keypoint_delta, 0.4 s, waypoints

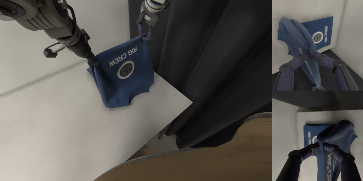R 25 263 521, -22 88 42, 54 47 -69, 1, tips 0 0 144, 0 18 145. L -166 265 364, -1 83 56, -54 -47 69, 2, tips 0 -3 143, 0 -21 145. Base. Head -23 53. Camera 566, 0 80 60, 100 0 0

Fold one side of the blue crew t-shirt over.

R491515512502500500497496507t500526481i500462477 L492515513500501498495498505t500477483i500540478 B500500500
